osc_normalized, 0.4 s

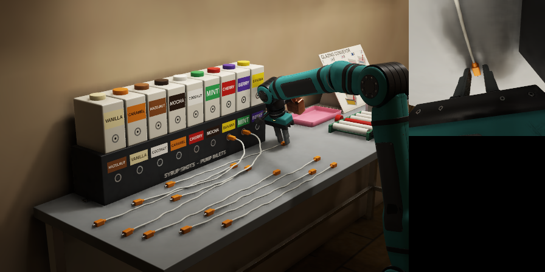R 647 -411 22, -11 -32 -94, 95 -32 0, 25. Camera -175 1549 700, 49 -82 -30, -86 -51 -2

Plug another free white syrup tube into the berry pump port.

[-0.002, 0.016, 0.046, -0.072, 0.011, 0.007, 0.54]
